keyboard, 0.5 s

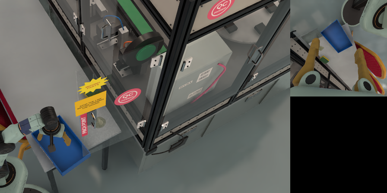R -197 1636 636, 0 100 0, -99 0 16, 100. Camera 1963, 9 88 46, 99 -10 0

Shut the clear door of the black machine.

> d44 f16 s45 i11 q8 l9 x38
